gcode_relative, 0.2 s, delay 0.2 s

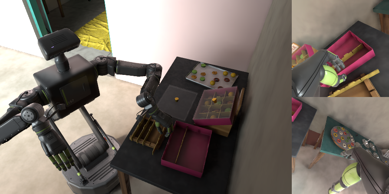R 423 -251 238, 0 0 -100, 100 0 0, 96, tips 15 -12 123, 21 106 124, 4 106 125, -13 107 122, -28 104 102. L 568 216 100, 8 2 -100, -92 -37 -8, 15, tips 15 -32 125, 24 -62 126, 6 -62 126, -10 -41 66, -21 -39 60. Base. Camera 1036 -340 1053, -53 49 -69, 69 73 -2

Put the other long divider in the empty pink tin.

T2 G91 G1 X-2.9 Y-0.6 Z-10.7 A0.0 B0.0 C0.0 S15.3
